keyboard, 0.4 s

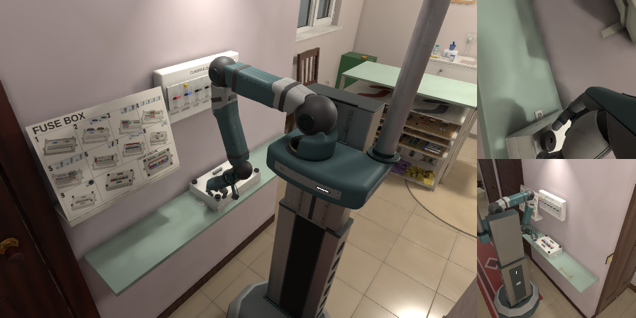R -68 856 992, 7 94 33, -97 -2 26, 22, tips 15 21 124, 15 73 125, 6 44 74. Base. Camera 936, 1 56 83, 100 -3 0

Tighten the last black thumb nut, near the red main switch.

> x6 thumb 0 5 0 index 0 -5 0
